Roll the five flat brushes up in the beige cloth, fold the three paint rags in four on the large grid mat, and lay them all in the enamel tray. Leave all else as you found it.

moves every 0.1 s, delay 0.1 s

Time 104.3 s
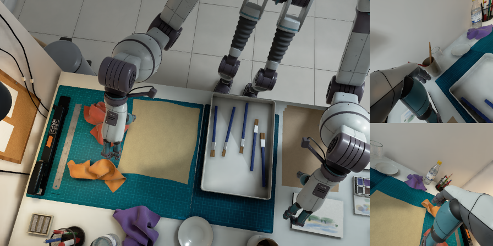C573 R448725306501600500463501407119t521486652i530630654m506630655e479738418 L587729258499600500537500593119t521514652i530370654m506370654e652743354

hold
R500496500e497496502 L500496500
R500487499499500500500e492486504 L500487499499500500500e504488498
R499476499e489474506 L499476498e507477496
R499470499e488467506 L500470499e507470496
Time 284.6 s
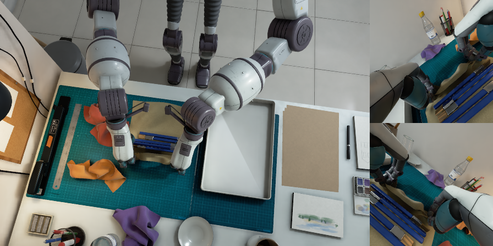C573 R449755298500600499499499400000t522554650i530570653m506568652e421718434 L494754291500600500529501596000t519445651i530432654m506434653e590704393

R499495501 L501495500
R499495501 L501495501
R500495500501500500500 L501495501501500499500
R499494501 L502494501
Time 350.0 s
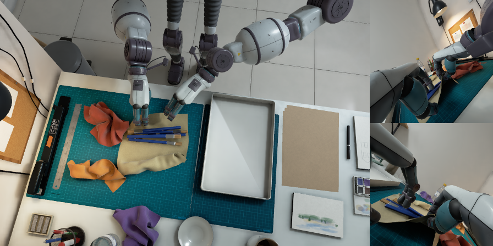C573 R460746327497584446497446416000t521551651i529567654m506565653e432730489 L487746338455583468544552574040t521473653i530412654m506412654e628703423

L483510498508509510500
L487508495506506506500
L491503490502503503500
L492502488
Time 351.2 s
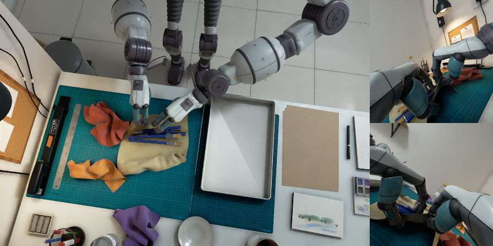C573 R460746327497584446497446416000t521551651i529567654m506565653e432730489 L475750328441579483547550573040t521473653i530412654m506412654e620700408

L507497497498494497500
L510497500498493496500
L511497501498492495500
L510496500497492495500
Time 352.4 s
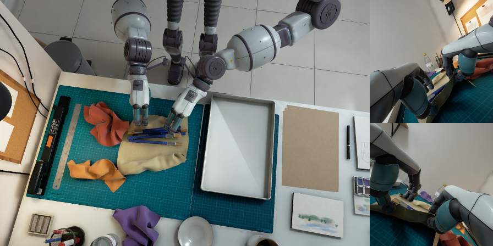C573 R460746327497584446497446416000t521551651i529567654m506565653e432730489 L486747325462585463533550580040t521473653i530412654m506412654e619708419

L500501500
hold
hold
hold
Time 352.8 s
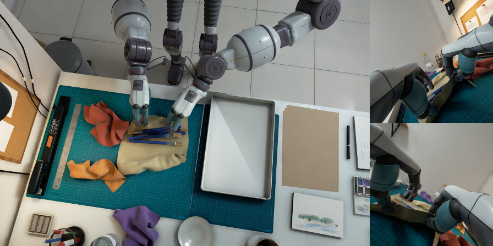C573 R460746327497584446497446416000t521551651i529566654m506565653e432730489 L486747325462585463533550580040t521473653i530412654m506412654e619708419

hold
hold
hold
Rm500499500
hold
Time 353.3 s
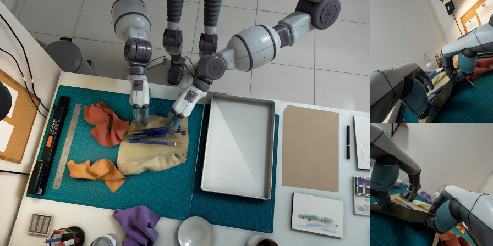C573 R460746327497584446497446416000t521551651i529566654m506565653e432730489 L486747325462585463533550580040t521473653i530412654m506412654e619708419

hold
hold
hold
hold
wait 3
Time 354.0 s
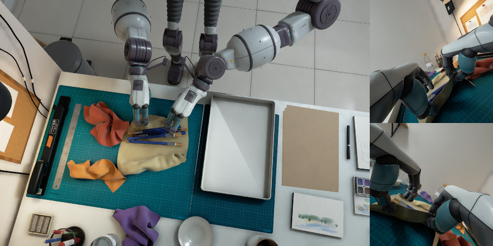C573 R460746327497584446497446416000t521551651i529566654m506565653e432730489 L486747325462585463533550580040t521473653i530412654m506412654e619708419

hold
L500502499t500499500i500499500m500501500
L500503499t500497500i500503500m500502500
L500503499t500496500i500501500m500501500
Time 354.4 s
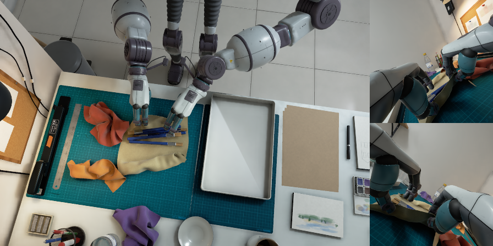C573 R460746327497584446497446416000t521551651i529566654m506565653e432730489 L486747325462585463533550580040t521473653i530411654m506412654e619708419

L501503499t500499500i500500501m500501500
Lt500497500i500502500m500503500
L501502501t500499500i500501500m500501500
Lt500494499i500504499m500502499
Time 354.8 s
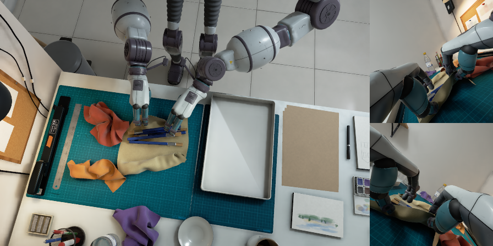C573 R460746327497584446497446416000t521551651i529566654m506565653e432730489 L486748325462585463533550580036t521470653i530412655m506414654e618708420

L501501502t500499500i500503500m500502500
L501501502t500497500i500504500m500504500
L501501503t500498501i500503501
L500501502t500497500i500504500m500505500
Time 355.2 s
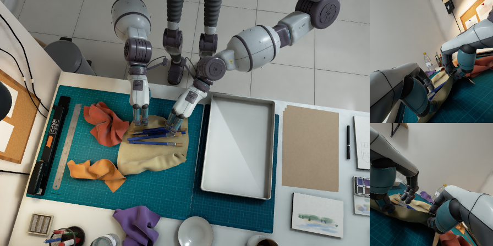C573 R460746327497584446497446416000t521551651i529566654m506565653e432730489 L486749325462585463533550580029t522466653i530416654m506417654e619708420

L501501502t500496500i500505500m500504500
L501502502t500496500i500506500m500505500
L501501502t500496500i500505500m500505500
L501501502t500496500i500505500m500505500
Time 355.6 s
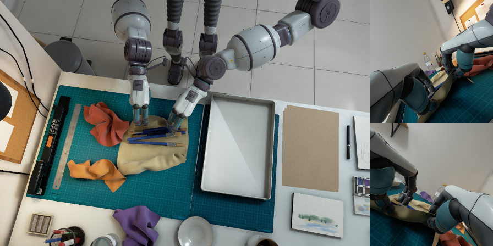C573 R460746327497584446497446416000t521551651i529566654m506565653e432730489 L487749326462585463533550580019t522462653i530422655m506423654e619708421

L501501502t500496500i500505500m500505500
L501502502t500496500i500504500
L500501502t499496500i500505500m500504500
L501501502t499496500i500506500m500505500
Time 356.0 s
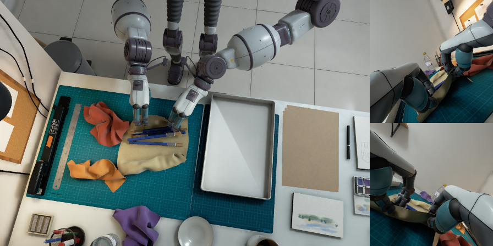C573 R460746327497584446497446416000t521551651i529566654m506565653e432730489 L487750327462585463533550580008t522457653i530428655m506429654e619709422

Lt500496500i500506500m500505500
L501501501t500495500i500507500m500505500
Lt500495500i500506499m500505500
Lt500495500m500505500
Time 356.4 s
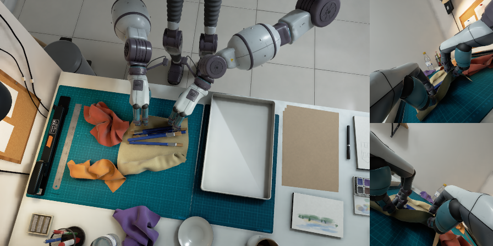C573 R460746327497584446497446416000t521551651i529566654m506565653e432730489 L487750328462585463533550580000t521453653i530434655m506434654e620709423

Lt500493500
Lt501492498i500507498m500502499
Lt502486495i500511496m500504497
Lt502481493i499514495m500506497
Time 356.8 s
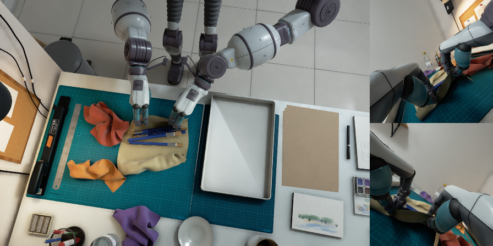C573 R460746327497584446497446416000t521551651i529566654m506565653e432730489 L487750328462585463533550580000t521452655i530435656m506438655e620709423

hold
R499499498502499499500 L500498499502500499500
R497497495507495496500e462492480 L501494495505500498500e504487479
R495495492512492494500e441485467 L501490492509500497500
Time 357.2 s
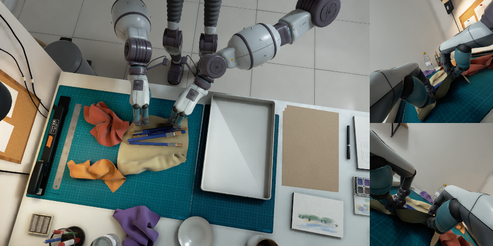C573 R461746328498584446497446416000t521551651i529566654m506565653e432730488 L487750328462585463533549580000t519450654i530437655m505438655e620708422

R493494490515491493500 L501488491511500495500
R494495491516490492500 L501488492512500495500
R495494492516490492500 L503488493512500495500
R494494491516491493500 L503488491512500495500
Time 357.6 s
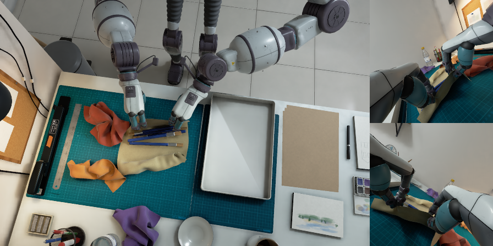C573 R459745324511592463503463407000t521551651i529566654m506565653e410724474 L488746325467591476536535586000t518450654i530438655m505438655e621700409

R495494487516495495500 L501491487514500494500
R494496484517498498500 L500494483515500494500
R495498482517499499500 L499495481516500493500
R494497482517500500500 L500496482516500493500e485477465
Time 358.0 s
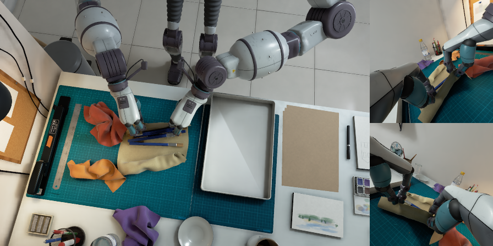C573 R459744321519597486509484402000t521550651i529567654m506565653e399716458 L488742321474596493537517591000t518450654i530438655m505438655e619692396

R493497483517500500500 L500495482516500493500
R494498483517500500500 L500497482515500493500
R494501483516500500500 L499502483514501494500
R496503484514500501500 L500505482514501494500
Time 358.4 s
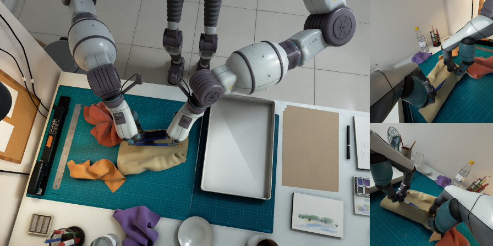C573 R457743316520598506509504401000t522550651i529567654m506566653e400711440 L487741316482598512538496592000t518450654i530437655m506440654e611685383

R498504485514500502500 L497505482513500494500t504486495
R498506485514500502500 L497506483513500494500
R498505484514500501500 L497506483513500495500t503500500i500498500m500496500
R498504487511500501500 L497505485511500496500t503500500i500497500
